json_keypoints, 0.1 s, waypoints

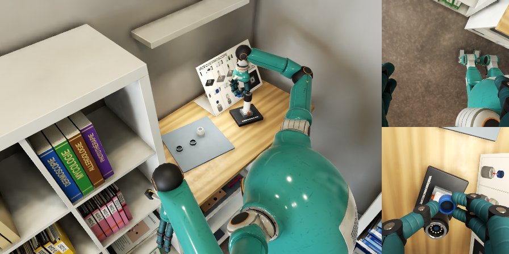R 389 -470 192, 1 1 -100, 96 -29 0, 15, tips 0 -16 146, 12 16 146, -12 16 147. L 265 339 345, 0 -1 -100, 0 -100 1, 126, tips 0 75 145, 12 -74 147, -12 -74 147. Base. Camera 11 621 1120, 38 -59 -71, -87 -48 -6
{"right": {"points": [387.9, -471.7, 312.1, 372.1, -465.4, 192.0, 405.3, -475.5, 192.1], "thumb": [0.0, -16.1, 145.5], "index": [11.5, 15.7, 146.4], "middle": [-11.5, 15.6, 146.7]}, "left": {"points": [264.8, 340.0, 464.9, 265.5, 266.1, 345.4, 265.4, 412.2, 344.4], "thumb": [0.0, 75.1, 145.4], "index": [11.5, -74.1, 146.5], "middle": [-11.5, -74.1, 146.5]}, "base": [0.0, 0.0, 0.000]}

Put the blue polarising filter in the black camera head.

{"right": {"points": [369.7, -499.6, 331.1, 360.7, -496.2, 211.0, 380.1, -502.1, 211.1], "thumb": [0.0, -7.4, 141.6], "index": [11.5, 9.9, 144.4], "middle": [-11.5, 7.9, 143.9]}, "left": {"points": [265.8, 339.0, 464.9, 266.0, 266.0, 344.9, 265.8, 412.1, 344.9]}, "base": [-0.2, -0.1, 0.000]}
